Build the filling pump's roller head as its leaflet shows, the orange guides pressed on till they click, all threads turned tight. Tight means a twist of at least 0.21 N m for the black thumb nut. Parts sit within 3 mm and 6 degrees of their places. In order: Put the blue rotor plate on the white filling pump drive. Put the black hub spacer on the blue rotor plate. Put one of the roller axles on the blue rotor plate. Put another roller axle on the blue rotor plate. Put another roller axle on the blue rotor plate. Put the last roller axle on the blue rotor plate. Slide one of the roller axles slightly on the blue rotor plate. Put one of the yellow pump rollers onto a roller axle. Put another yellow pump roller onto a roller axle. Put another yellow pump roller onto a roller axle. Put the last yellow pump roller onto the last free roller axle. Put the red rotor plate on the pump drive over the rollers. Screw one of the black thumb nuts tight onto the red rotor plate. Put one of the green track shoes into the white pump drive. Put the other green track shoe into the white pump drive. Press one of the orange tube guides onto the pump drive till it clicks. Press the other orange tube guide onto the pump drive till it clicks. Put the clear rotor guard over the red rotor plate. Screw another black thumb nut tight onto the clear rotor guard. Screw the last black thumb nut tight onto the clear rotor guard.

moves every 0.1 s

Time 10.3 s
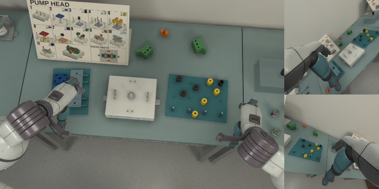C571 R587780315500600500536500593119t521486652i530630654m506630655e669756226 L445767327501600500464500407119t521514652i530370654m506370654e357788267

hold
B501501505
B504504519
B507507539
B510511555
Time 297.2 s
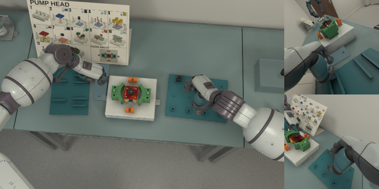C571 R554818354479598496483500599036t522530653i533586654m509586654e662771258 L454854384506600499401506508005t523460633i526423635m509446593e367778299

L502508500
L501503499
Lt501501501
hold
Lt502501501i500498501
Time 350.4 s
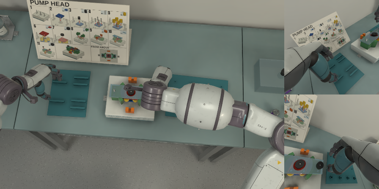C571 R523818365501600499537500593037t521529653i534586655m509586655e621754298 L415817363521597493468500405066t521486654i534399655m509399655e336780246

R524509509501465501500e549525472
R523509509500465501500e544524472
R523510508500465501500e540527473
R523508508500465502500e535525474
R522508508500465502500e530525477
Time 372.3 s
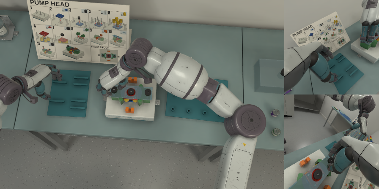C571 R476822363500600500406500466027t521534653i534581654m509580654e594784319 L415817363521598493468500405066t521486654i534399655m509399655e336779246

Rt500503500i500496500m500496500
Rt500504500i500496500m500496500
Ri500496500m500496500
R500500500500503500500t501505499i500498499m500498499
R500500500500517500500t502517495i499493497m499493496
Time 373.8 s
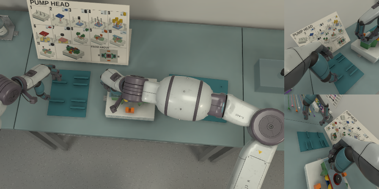C571 R475822363500600499441501580014t513540651i534572653m510578654e603757310 L414817363521597493468500405066t521486654i534399655m509399655e336779246

R501499502501536499500t517529490m498481492
R502500501500535499500
R502500501500533499500t518529489
R503500502500532499500e469483503
R503500501500530499500t520530489m497480490
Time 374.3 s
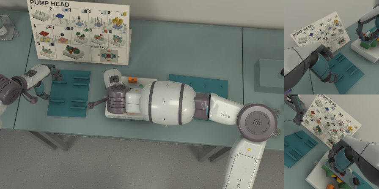C571 R475822363499600500493500600014t513540651i534572653m510578655e590749311 L414817363521598493468500405066t521486654i534399655m509399655e336779246

R503500501500527499500
R504500501499520499500e481502506
R504500501499512499500t522530488i497490496e490503504
Re495502502
Rt524531488
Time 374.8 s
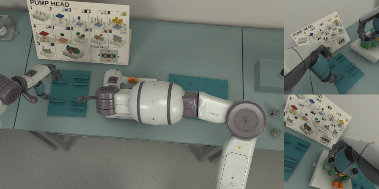C571 R475822363499600500518500598014t513540651i535572653m507578654e583748313 L414817363521597493468500405066t521486654i534399655m509399655e336779246

hold
Rt518523493i497492497m500485493
Rt504508498i499495498m501500500
R498500501t494500499i500496499m500510504
hold
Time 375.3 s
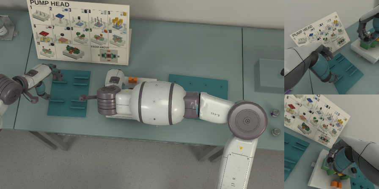C571 R476822363500600500520500598014t517539652i535576654m507570651e583748313 L415817363521598493468500405066t521486654i534399655m509399655e336779246

Rt497500499i499498499m500508503
Rm500504501
Rt500498499i500502499m500504500
Rt503493501i500507500m500507500
Rt507491502i500511501m501507500
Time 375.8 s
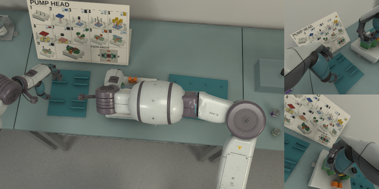C571 R476822363500600500521500598024t513535651i535577653m507582654e583748313 L415817363521598493468500405066t521486654i534399655m509399655e336779246

Rt507494502i499510501m501504500
Rt505498501i499505501m502501500
R500495500t503498500i499503500m501502500
R500486500t502495500i499505500m501505500
R504480499t501492500i499508500m500508500
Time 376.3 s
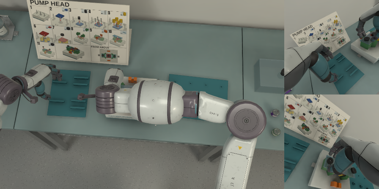C571 R476820363500600500521500598040t521528653i534588654m509588655e583747313 L415817363521598493468500405066t521486654i534399655m509399655e336780246

R510481498500499501500t500489500i500510500m500510500
R525485497501497502500t500489500i500511500m500511500
R544491496501495503500t500490500i500509500m500509500e552501483
R559495494500493504500e568507476
R565497493500492505500e575513470
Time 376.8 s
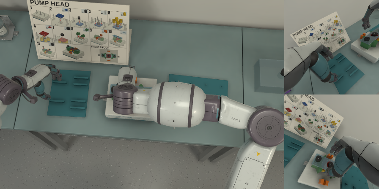C571 R488813362497600501516500599067t521514653i534602654m509602655e602746306 L414817363521597493468500405066t521486654i534399655m509399655e336779246

R565498493500491505500e576518465
R564498493500491506500e575521459
R564499493500490506500e571523454
R565499493499490506500
R565499493499491505500
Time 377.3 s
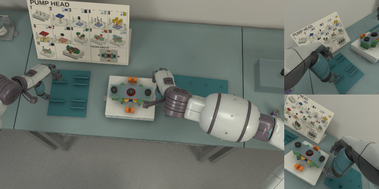C571 R520812358488599501499499600070t521513653i533603654m509603654e639757285 L415817363521597493468500405066t521486654i534399655m509399655e336779246

R565499493499491505500e555529446
R561502494499492505500e546527448
R554506495499493504500e537523453
R541512496499495503500
R524515498499497502500
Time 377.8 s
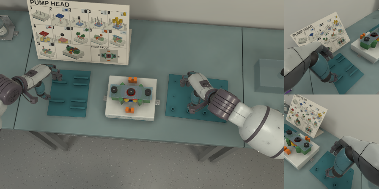C571 R552814354480598497484500599070t521513653i533603654m509603654e660770261 L415817363521598493468500405066t521486654i534399655m509399655e336779246

R510513500
R502507500
R500502500500500500500
hold
hold
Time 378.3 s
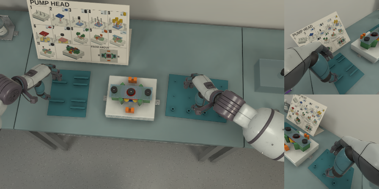C571 R554818354479598496483500599070t521513653i533603654m509603654e662773258 L415817363521597493468500405066t521486654i534399655m509399655e336779246

hold
hold
hold
hold
hold
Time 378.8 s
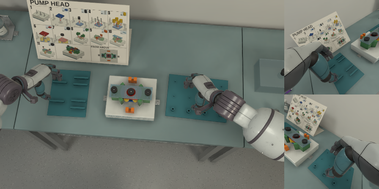C571 R554818354479598496483500599070t521513653i533603654m509603654e662773259 L415817363521598493468500405066t521486654i534399655m509399655e336779246

hold
hold
